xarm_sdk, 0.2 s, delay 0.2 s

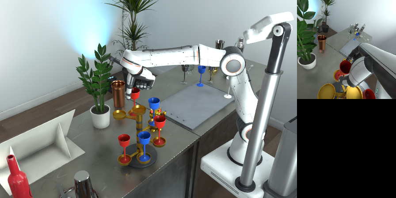R 552 316 340, 22 9 -97, 35 -93 -1, 47, tips 21 19 177, 21 113 178, 9 62 104, -14 57 90, -30 56 83. Base. Camera -532 1072 1115, 67 -52 -53, -61 -79 0
arm.set_servo_cartesian([552.2, 316.3, 340.0, -179.3, -13.7, 20.6])
arm.set_gripper_position(296)
arm.move_thumb(20.8, 18.7, 176.8)
arm.move_index(21.3, 113.1, 178.2)
arm.move_middle(9.0, 61.8, 104.4)
arm.move_ring(-13.8, 57.1, 90.1)
arm.move_little(-30.3, 55.6, 83.5)
base.move(0.0, 0.0, 0.0)

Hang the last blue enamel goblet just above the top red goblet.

arm.set_servo_cartesian([553.3, 314.7, 365.1, -179.3, -13.7, 20.6])
arm.set_gripper_position(300)
arm.move_thumb(20.9, 18.7, 176.8)
arm.move_index(21.3, 113.8, 178.2)
arm.move_middle(9.1, 61.9, 104.8)
arm.move_ring(-13.8, 57.1, 93.1)
arm.move_little(-29.8, 55.6, 84.0)
base.move(-0.1, 0.0, 0.0)
